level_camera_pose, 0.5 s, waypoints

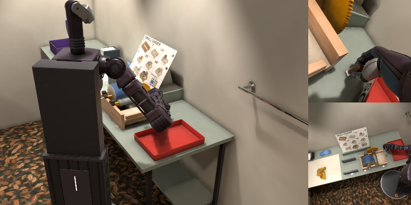R 55 910 1569, 0 100 0, 61 0 79, 15, tips 12 24 104, 20 51 105, 6 52 105, -8 36 47, -18 35 43. Base. Camera 963, 1 47 88, 100 -1 0
R514728642500600500561500579015t500500500i500500500m500500500r500500500l500500500 B500500500

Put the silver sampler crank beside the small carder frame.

R514729642499600500561500579001t502519494i498490496m499491496r500499500
